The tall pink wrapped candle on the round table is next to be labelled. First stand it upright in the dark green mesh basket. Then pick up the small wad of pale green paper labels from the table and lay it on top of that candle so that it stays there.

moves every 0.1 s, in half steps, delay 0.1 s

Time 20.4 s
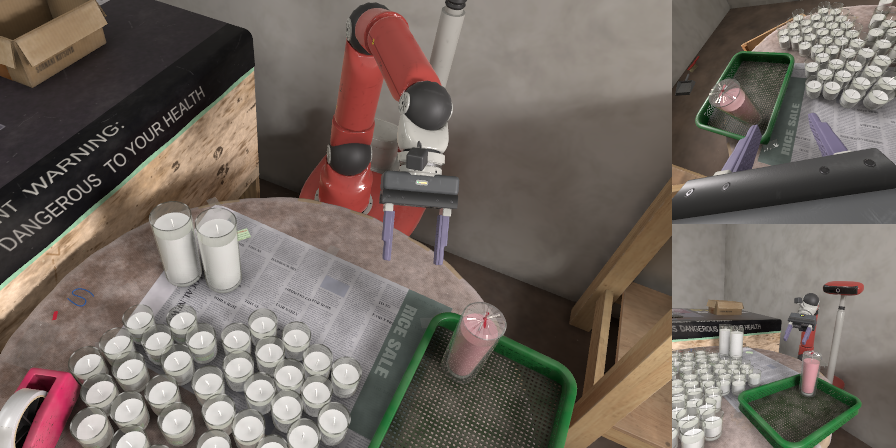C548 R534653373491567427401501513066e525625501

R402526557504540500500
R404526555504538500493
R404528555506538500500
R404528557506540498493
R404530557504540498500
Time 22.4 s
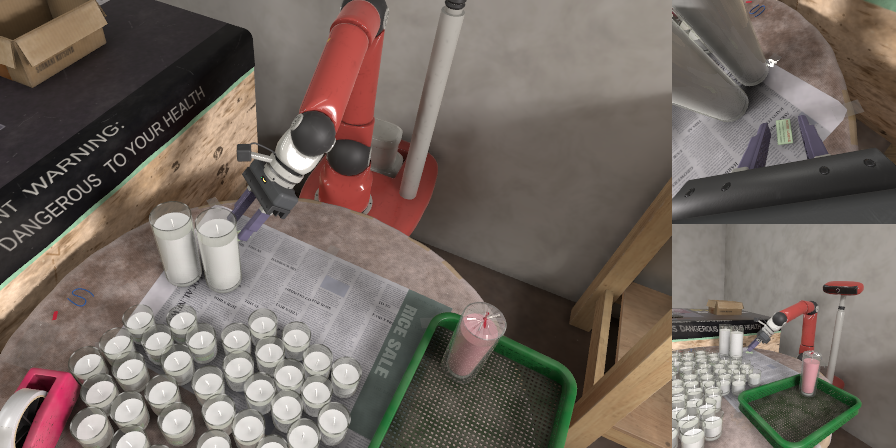C548 R465684410443575468451500587039e522625512

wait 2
R498502500
R496506498
R494510498
R494510500
R496510500
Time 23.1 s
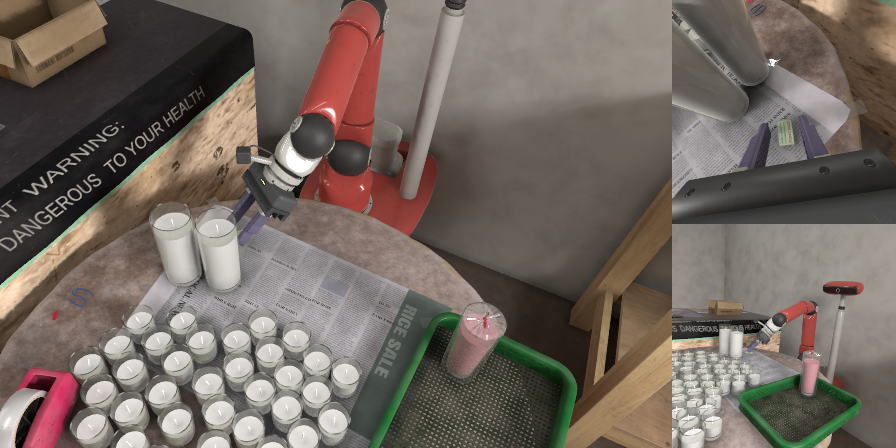C548 R465685409443575468451500587039e522625511

R498510500
R500510502
R498498502
hold
hold
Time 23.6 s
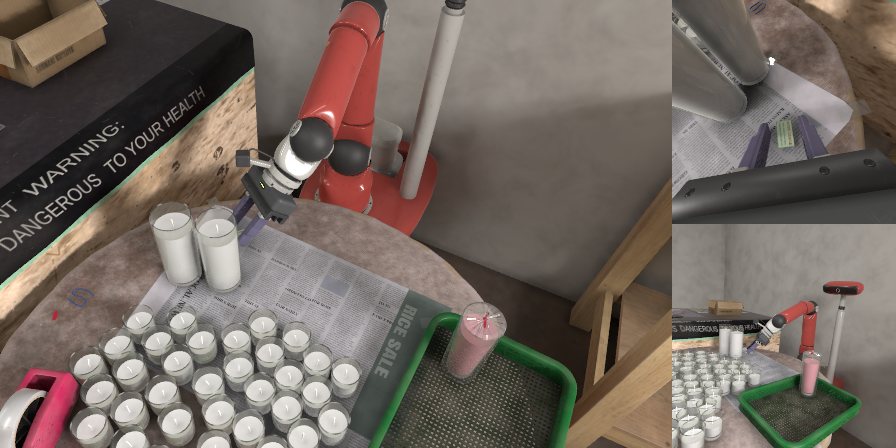C548 R464686409442575468451500587039e521625510

R500500502
hold
hold
R500498502500500500461
hold
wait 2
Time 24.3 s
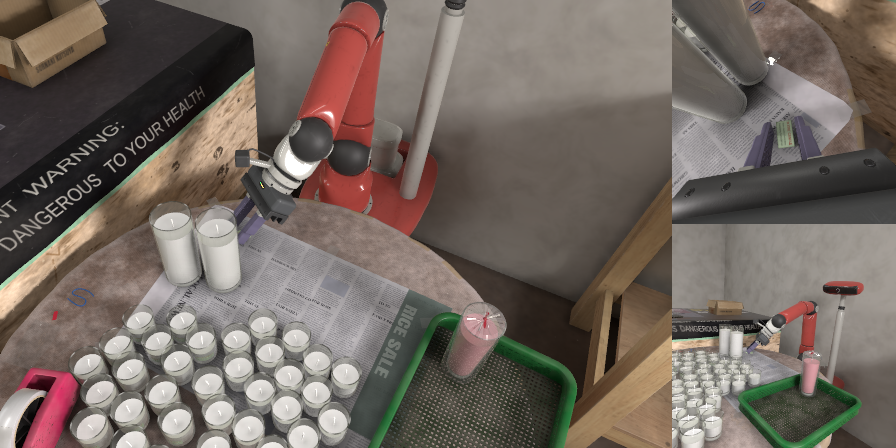C548 R464687409442575468451500587021e521625510

hold
R500500502
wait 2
R504484506
R514466506
R532450499500494500500
R551446486500488500500
